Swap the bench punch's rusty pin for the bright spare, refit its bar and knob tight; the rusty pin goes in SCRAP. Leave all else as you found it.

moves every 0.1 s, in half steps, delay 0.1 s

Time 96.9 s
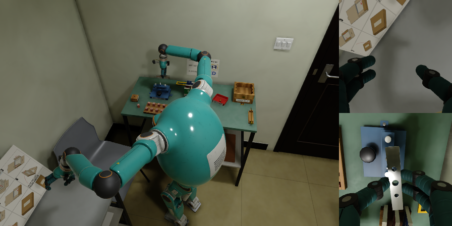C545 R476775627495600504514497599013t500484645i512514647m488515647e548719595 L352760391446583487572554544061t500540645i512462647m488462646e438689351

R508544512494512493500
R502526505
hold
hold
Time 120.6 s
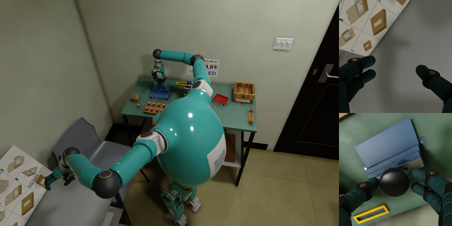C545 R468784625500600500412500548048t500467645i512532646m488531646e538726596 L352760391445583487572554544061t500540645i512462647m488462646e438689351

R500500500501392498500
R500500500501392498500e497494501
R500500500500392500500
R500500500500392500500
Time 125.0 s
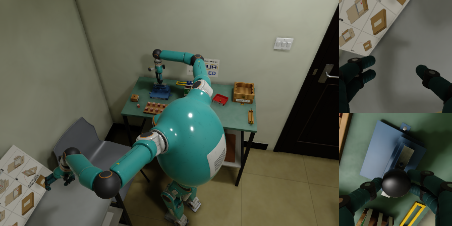C545 R468783624500600500483500599034t500474645i512525646m488526646e537725596 L352760391445583487572554544061t500540645i512462647m488462646e438689351

R500502504500608500500
R500502504502608501500
R501502503502608501500e500496500
R501502503500608500500
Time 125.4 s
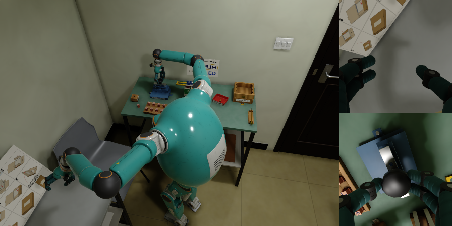C545 R468783624500600500560500580034t500474645i512525646m488526646e538727596 L352760391445583487572554544061t500540645i512462647m488462646e438689351

R501502503500608500500
R501502503500608500500
R501502503500602500500
R502502501500564500500
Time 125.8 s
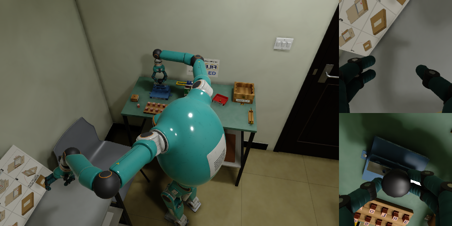C545 R468783624499600500599501512034t500474645i512525646m488526646e538726596 L352760391446583487572554544061t500540645i512462647m488462646e437689351

hold
R500502500500504500500
hold
hold
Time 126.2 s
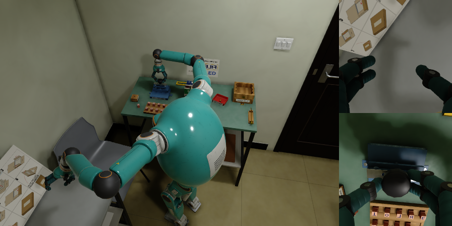C545 R468783624500600500600500493034t500474645i512525646m488526646e538727596 L352760391446583487572554544061t500540645i512462647m488462646e437689351

R500502500500496500500t500520493i500486496m500484495
R502500501500492500500t500507498i500495499m500494499
R502502501500484500500t500499500i500501500m500501500
R500502500500470500500t500498500i500502500m500502500
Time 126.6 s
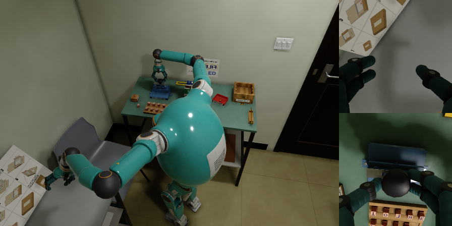C545 R468783624500600500600500497036t500473645i512525646m488526647e538727596 L352760391446583487572554544061t500540645i512462647m488462646e437689351

R500502500500438500500t500498500i500503500m500503500e499492502
R500502500500408500500t500497500i500504500m500504500
R500498500500394500500t500496500i500504500m500504500
R500498500500392500500t500496500i500504500
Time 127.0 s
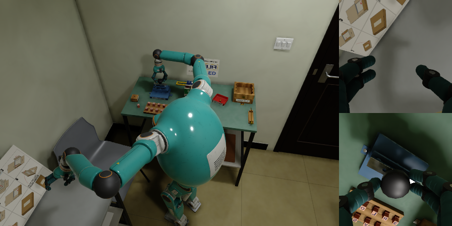C545 R468784624500600500588500547043t500469645i512529646m488530647e538726596 L352760391446583487572554544061t500540645i512462647m488462646e437689351

R500500500501392498500t500498500
R500500500501392498500
R500500500500392500500
R500500500498392499500e500494500
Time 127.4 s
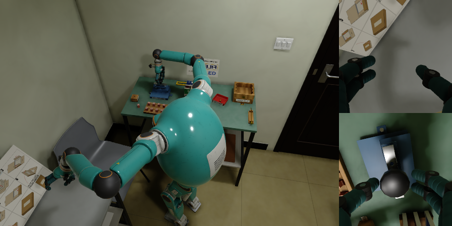C545 R468784624500600500536500593048t500467645i512532646m488532647e538726596 L352760391445583487572554544061t500540645i512462647m488462646e438689351

R500500500498392499500
R499500502500392500500
R500500500500392500500
R500500500500392500500
